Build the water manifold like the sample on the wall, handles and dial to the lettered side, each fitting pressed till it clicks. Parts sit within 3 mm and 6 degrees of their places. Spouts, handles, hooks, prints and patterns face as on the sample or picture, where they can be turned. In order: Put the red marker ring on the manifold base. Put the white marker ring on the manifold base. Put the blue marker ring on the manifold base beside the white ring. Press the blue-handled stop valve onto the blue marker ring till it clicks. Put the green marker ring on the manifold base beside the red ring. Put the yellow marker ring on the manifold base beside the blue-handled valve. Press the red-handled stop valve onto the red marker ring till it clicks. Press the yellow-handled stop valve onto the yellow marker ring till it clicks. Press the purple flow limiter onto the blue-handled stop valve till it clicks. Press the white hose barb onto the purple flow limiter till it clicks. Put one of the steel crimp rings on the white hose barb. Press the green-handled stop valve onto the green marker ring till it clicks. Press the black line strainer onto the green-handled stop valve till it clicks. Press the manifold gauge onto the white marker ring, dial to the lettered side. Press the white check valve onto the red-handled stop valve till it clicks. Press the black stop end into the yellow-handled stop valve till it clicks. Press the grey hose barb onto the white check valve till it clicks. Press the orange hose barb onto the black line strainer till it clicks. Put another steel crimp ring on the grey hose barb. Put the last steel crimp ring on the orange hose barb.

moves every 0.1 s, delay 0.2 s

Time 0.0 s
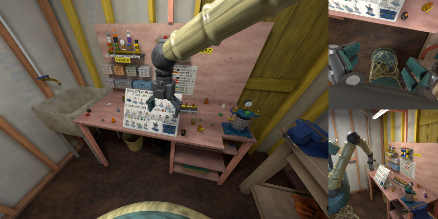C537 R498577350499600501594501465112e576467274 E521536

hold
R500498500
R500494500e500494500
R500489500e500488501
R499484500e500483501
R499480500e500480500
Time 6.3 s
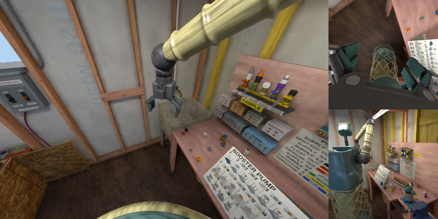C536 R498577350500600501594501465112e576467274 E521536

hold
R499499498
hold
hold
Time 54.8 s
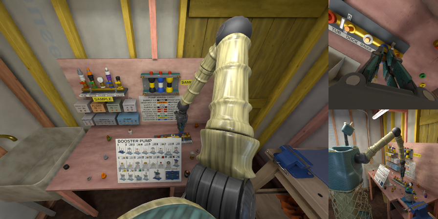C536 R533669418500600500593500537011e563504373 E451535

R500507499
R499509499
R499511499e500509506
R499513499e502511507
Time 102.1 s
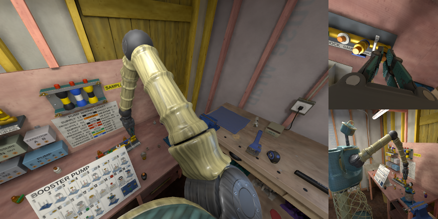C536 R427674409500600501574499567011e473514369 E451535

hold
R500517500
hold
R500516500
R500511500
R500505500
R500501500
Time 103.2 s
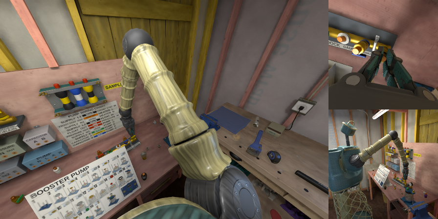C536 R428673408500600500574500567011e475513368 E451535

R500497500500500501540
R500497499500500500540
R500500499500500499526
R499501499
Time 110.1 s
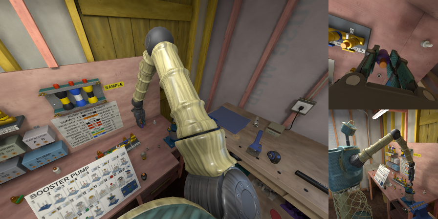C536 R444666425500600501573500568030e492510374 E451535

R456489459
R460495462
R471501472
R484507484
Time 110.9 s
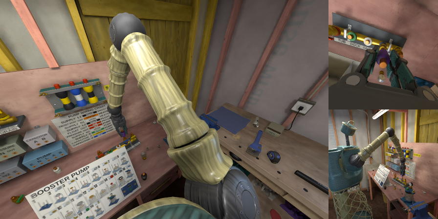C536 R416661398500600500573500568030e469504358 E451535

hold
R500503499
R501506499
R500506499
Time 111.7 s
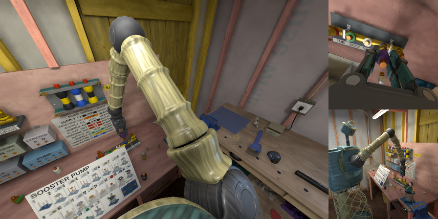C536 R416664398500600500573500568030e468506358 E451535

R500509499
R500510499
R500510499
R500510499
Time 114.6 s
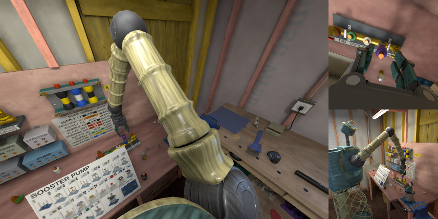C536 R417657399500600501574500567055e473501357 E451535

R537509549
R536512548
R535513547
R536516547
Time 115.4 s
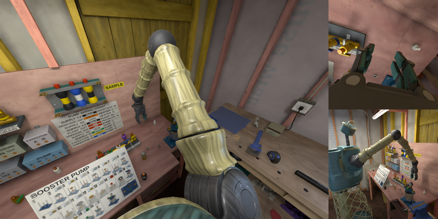C536 R448663441500600500574500567055e498515380 E451535

R530526542e517536520
R526528536e513536518
R521528528500499500500e509534514
R512522517
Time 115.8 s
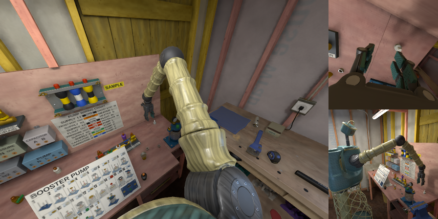C536 R461672459500600500574500567055e508531390 E451535

R505515507
R501506501
R499501498
hold
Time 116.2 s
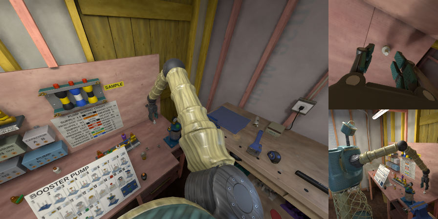C536 R469684470500600499573501568055e511542394 E451535

hold
R502503503
R505507506
R504514504
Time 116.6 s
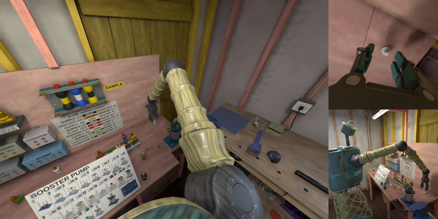C536 R469684470500600500573500568055e511543395 E451535

R501521501
R500524499
R500522499
R500516499
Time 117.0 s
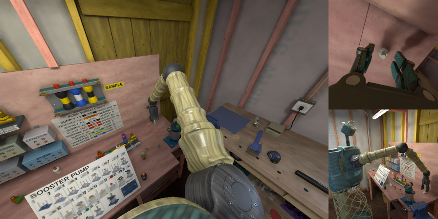C536 R471691472500600499573500568055e510548396 E451535

R500509499
R500503499
hold
hold
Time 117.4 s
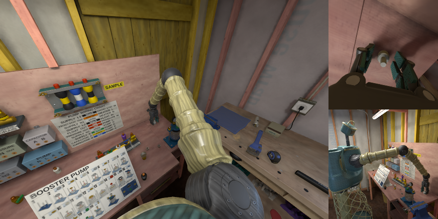C536 R471698472500600499573500568055e509554397 E451535

hold
R499500500501500500460
R499500499501500500460
R500499499500500500460
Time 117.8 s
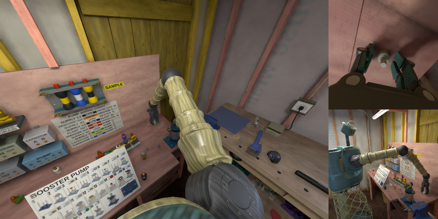C536 R471699472500600500573500568055e509554398 E451535

R500498499500500500465
hold
hold
R499496499
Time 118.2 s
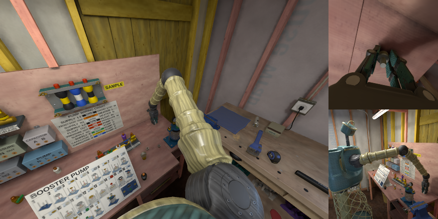C536 R471699472500600500573500568027e509554397 E451535

R499490498
R494482492
R485475480
R477470469
R472467462
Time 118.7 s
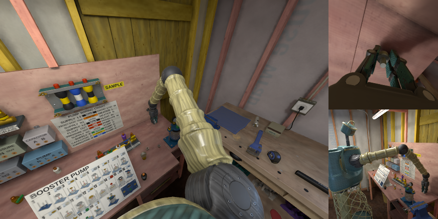C536 R470695470500600500573500568027e509550396 E451535

R470466459
R469467457e485462481
R469469457e484464480
R468470457
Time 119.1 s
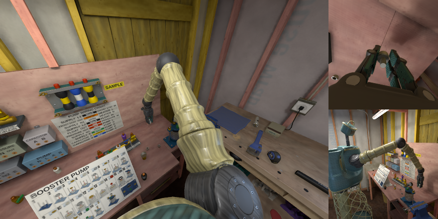C536 R459681455500600501573499568027e502532390 E451535

R465471456
R465471456499500500500
R466472456
R467474456
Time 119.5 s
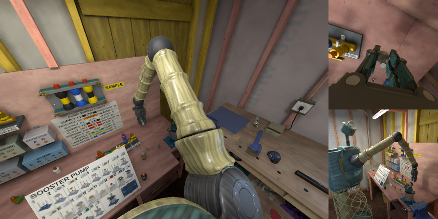C536 R444669436500600501573499568027e493517379 E451535

R467476455
R465477454
R466481456
R470488461
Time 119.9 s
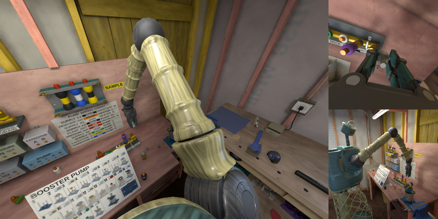C536 R430657416500600500573500568027e483504366 E451535

R478497470
R487505484
R494508494
hold
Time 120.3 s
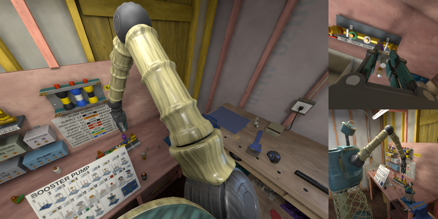C536 R417652399500600500573499568027e474498355 E451535

R500500499
hold
hold
R501504499
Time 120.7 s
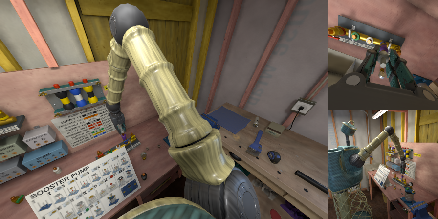C536 R415654397500600500573500568027e472499355 E451535

R502507499
R501507499
R500506499
R500506499
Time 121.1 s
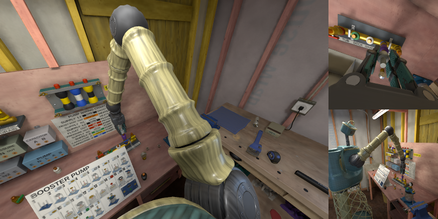C536 R416655397500600500573500568027e472500356 E451535

R500506500
R500508501
R500509500
R499511500
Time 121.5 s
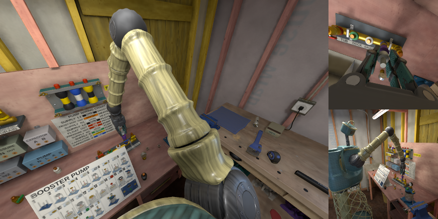C536 R416658397500600500573500568027e471502356 E451535

R499510500
R500511499e498508505
R500515500e498510506
R500516500
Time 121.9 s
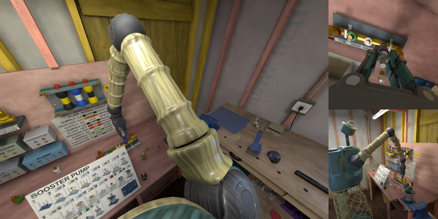C536 R415661398500600500573500568026e469504358 E451535

R501517500
hold
hold
R501510500
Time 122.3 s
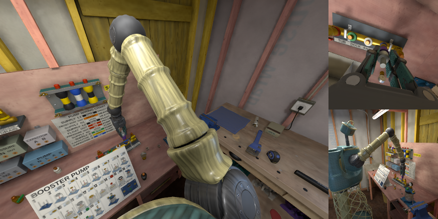C536 R415662398500600500573500568026e469505359 E451535

R501505500
R500501500
R500497500
hold
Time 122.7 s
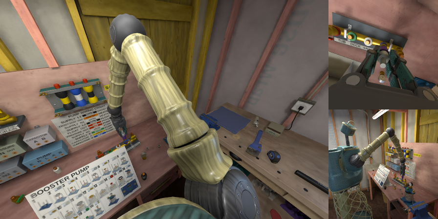C536 R416661398500600500573500568026e470504358 E451535

hold
R500497500501500501529
hold
R500498499500500500500
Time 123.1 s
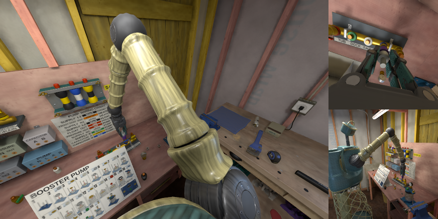C536 R416661397500600500573500568026e470504358 E451535

hold
R500497500
R500490500
R501477499
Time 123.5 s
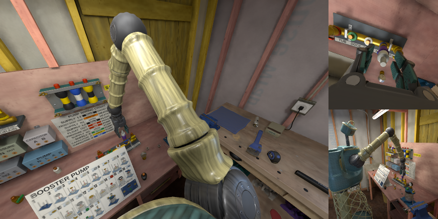C536 R416660397500600500573500568055e470503358 E451535

R503463499
R517464499
R540481498500499500500
R555502499500497499500
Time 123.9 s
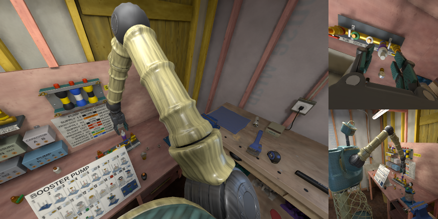C536 R417651397500600500573500568055e475497354 E451535

R559520500500496499500
R556531499500495498500
R554534498501494498500
R552536498501494498500
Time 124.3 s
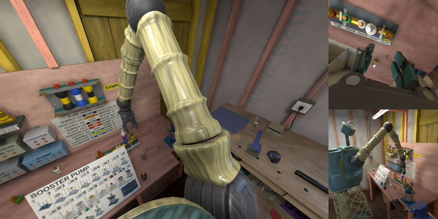C536 R437650397500600501571500571055e487491356 E451535

R551538499501494498500
R551540500501494498500
R549541499501495499500
R544540499501495499500
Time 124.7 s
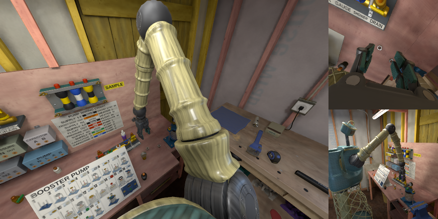C536 R461666397502600502564497577055e491497364 E451535

R538537498501494498500
R528529499501495498500
R516519499500497499500
R507511499
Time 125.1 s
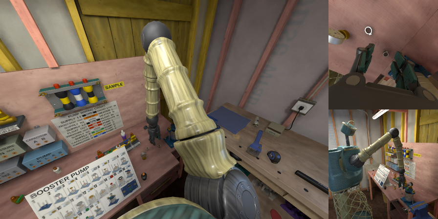C536 R481684397504600503557495582055e490509373 E451535

hold
R500500499
hold
hold
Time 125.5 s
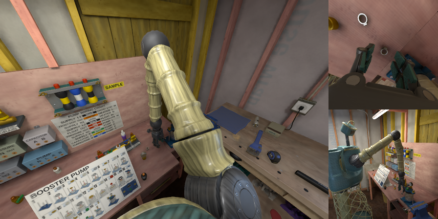C536 R485690397504600503554495584055e489514376 E451535

R502504502499503503500
R503509504497506505500
R503516503497505504500
R501520501
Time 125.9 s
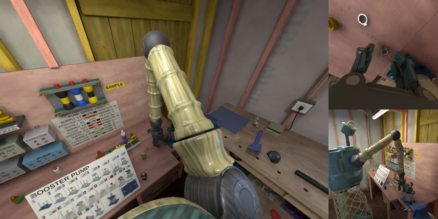C536 R486691397503600503556496583055e493515378 E451535

R498517499
R498510498
R501503498
hold
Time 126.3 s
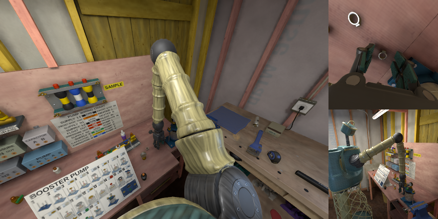C536 R486698398499600500560501580055e497522383 E451535

hold
R498500500
hold
hold
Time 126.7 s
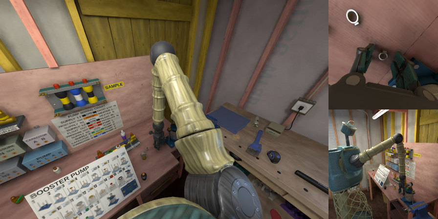C536 R487699398499600500560501580055e496523384 E451535

R501500500500500500460
R500500500500500500460
R500500500500500500460
R500499499500500500465
